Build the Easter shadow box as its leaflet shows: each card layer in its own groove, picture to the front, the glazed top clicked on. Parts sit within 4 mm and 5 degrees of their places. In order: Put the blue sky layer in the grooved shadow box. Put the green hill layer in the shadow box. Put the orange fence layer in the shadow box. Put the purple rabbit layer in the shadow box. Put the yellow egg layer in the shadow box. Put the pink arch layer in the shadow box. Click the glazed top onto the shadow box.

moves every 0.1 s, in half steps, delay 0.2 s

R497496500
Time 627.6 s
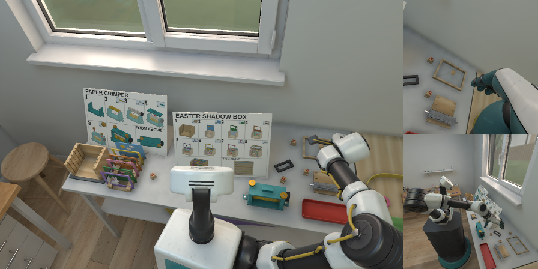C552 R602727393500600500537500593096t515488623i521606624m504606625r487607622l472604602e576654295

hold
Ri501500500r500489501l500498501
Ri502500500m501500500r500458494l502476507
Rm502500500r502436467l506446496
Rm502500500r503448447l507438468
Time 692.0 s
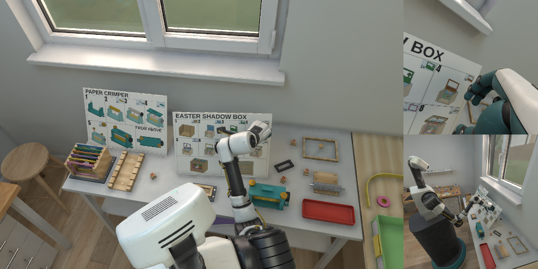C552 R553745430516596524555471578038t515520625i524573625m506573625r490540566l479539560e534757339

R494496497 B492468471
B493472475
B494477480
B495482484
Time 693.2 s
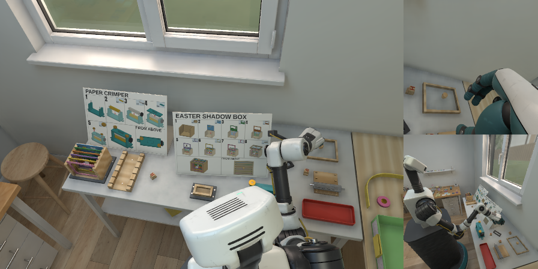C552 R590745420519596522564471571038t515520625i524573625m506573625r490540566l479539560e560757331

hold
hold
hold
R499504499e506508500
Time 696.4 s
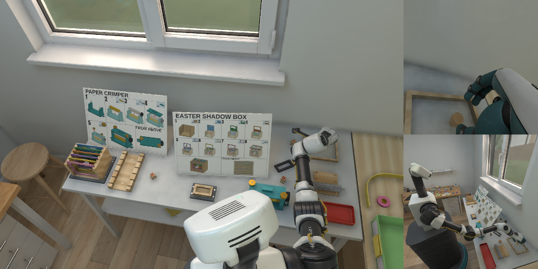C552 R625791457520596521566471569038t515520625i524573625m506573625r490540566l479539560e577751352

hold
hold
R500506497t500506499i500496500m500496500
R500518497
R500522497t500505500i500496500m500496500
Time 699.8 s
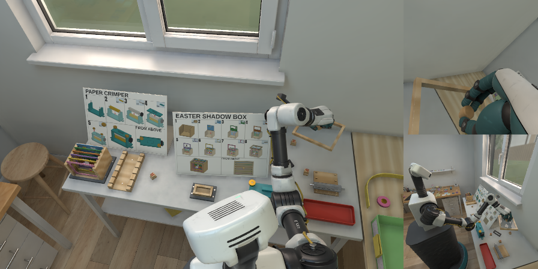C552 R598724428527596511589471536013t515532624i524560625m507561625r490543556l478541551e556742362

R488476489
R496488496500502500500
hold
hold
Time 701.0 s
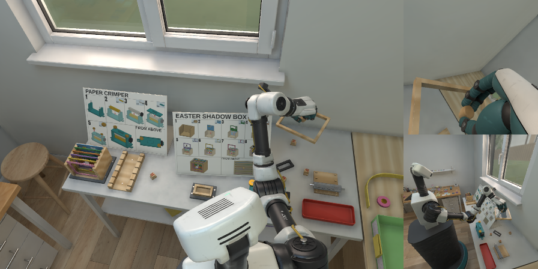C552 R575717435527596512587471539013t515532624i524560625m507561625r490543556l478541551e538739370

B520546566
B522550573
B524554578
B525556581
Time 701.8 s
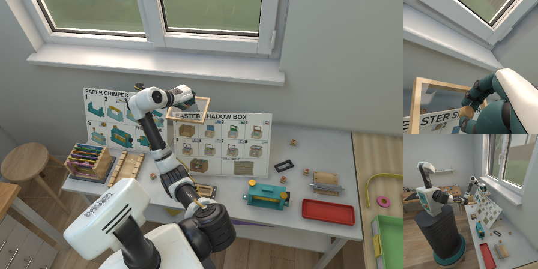C552 R459717456520596522563471572013t515532624i524560625m507561625r490543556l478541551e454739382

B523552575
B520547568
B518542560
R507494496m499490495 B517537553
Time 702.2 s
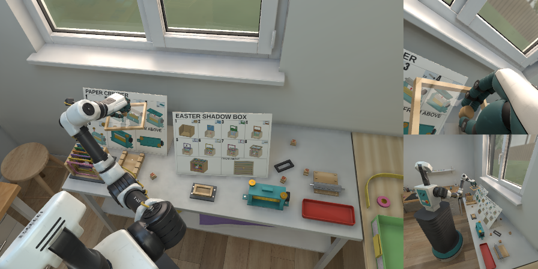C552 R400717447515596526546470584013t515532624i524560625m507561625r490543556l478541551e411739373

B514530543
B511522533
B508515523
B504508512
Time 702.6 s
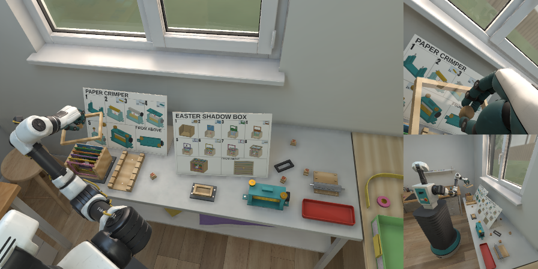C552 R366716435511595528535470589013t515532624i524560625m506560625r490543556l478541551e387739364

hold
hold
hold
hold
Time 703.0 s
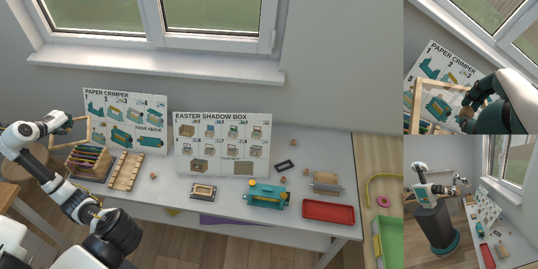C552 R362716433510596528533471590013t515532624i524560625m506560625r490543556l478541551e383739362

hold
hold
hold
hold
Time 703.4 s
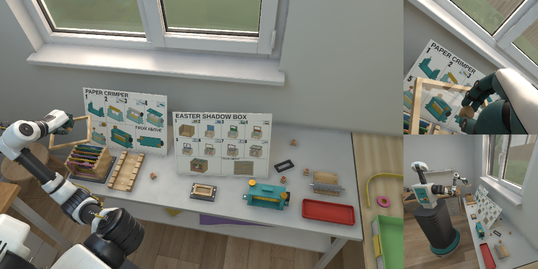C552 R361716433510596528533471590013t515532624i524560625m506560625r490543556l478541551e383739362

R499514501499504501500
R493534507497510500500
R489560517496516502500
R487576523494520503500
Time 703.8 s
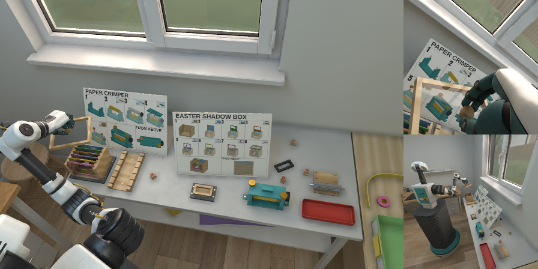C552 R361720434511596526536472589013t515532624i524560625m506560625r490543556l478541551e383740362

R484592526492522503500
R484596526492524503500
R484600526492526506500
R485598527492526506500
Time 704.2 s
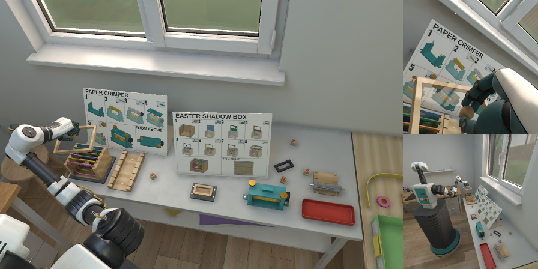C552 R358739439513597519550477584013t515532624i524560625m506560625r490543556l478541551e386742362

R488588524493522504500
R489574520494518503500
R492556509
R496540502t500520493i499491497m500491496
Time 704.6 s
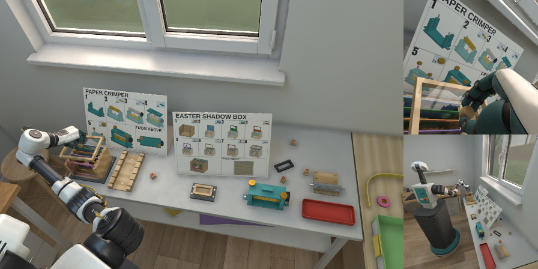C552 R355758444512599512563483576013t515532624i524560625m506560625r490543556l478541551e386740364

R500518497
R501504496500500500500
hold
hold
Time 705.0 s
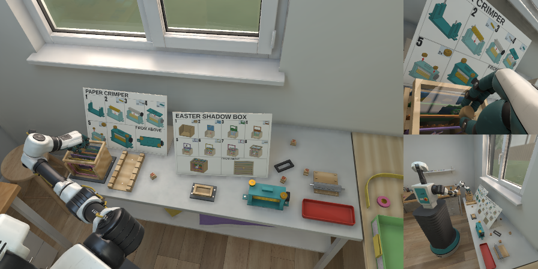C552 R354764445512599511564484575013t514532624i524559625m506561625r490543556l478541551e386741364

hold
R492498500500504497500
R482500502500508494500
R480504501501508493500
R489506498501506496500
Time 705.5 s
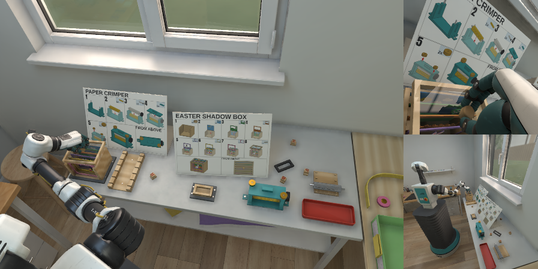C552 R353765445514598510566483573013t514532624i524559625m506561625r490543556l478541551e383737365

R497506497
R500502497
R500502497500500500500t502520493i498492497m499490496
R500500497
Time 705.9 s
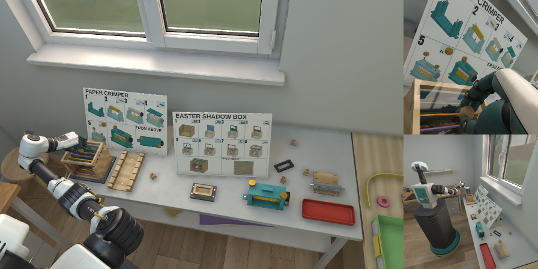C552 R351767446517598510568481571013t514532624i524559625m506561625r490543556l478541551e382735365

R503498497
R507498496
R507498496
R507496496
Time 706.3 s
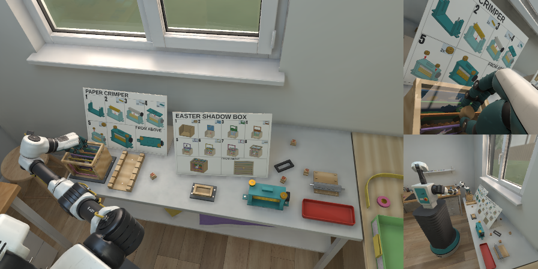C552 R351768445517598510568481571013t514532624i524559625m505561625r490543556l478541551e382735365

R506498497500500503500
R504498496502500504500
R504500496502500507500
R504500496502500507500
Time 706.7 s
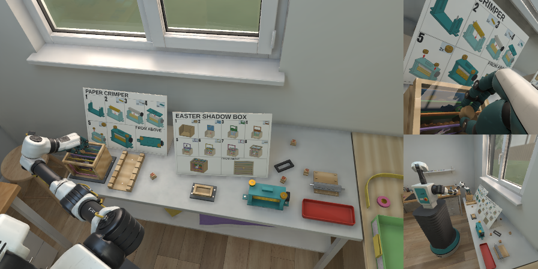C552 R352768445515598510568482571013t514532624i524559625m505561625r490543556l478541551e383737365

R501502499
R499502499
hold
Rt503520493
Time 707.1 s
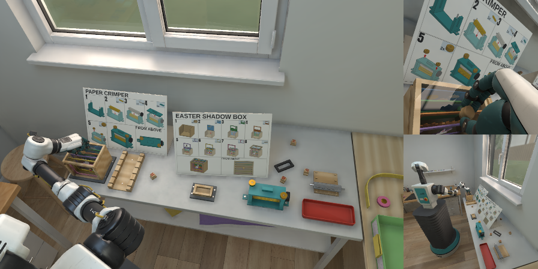C552 R352769445512599511569484571013t514532624i524559625m505561625r490543556l478541551e384739364

hold
hold
hold
R500500497499498499500
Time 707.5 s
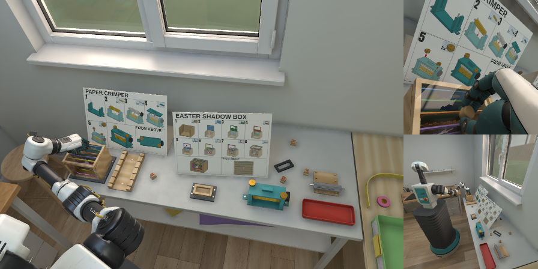C552 R352769445512599511569484571013t514532624i524559625m505560625r490543556l478541551e384739364

R500504497
R500506497497498500500
R500508497
R501514499
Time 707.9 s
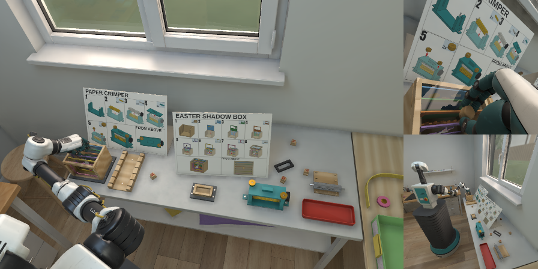C552 R352770445512599510568484572013t514532624i524559625m505561625r490543556l478541551e384738364

R501520499
R501524499
R501526499
R501524499
